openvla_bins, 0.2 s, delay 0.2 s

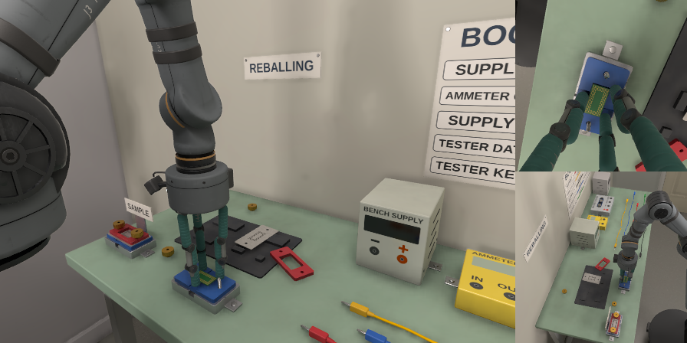R -94 181 563, 2 94 33, -40 -29 87, 36. Base. Camera 384, -4 -95 -31

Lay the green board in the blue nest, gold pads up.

128 128 128 128 128 128 101 128 128 128
